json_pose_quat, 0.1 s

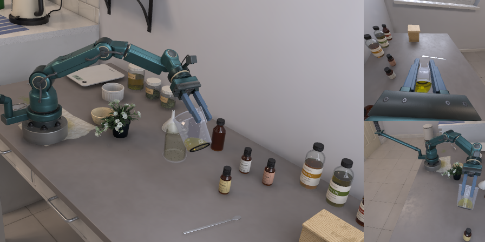R 479 249 967, 87 -16 -46, -18 -98 0, 27. Camera 1260 -626 1562, -62 63 -46, 67 73 9
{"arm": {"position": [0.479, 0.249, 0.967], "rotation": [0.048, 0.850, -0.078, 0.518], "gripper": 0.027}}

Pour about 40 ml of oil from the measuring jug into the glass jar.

{"arm": {"position": [0.463, 0.252, 0.981], "rotation": [0.051, 0.799, -0.070, 0.595], "gripper": 0.000}}
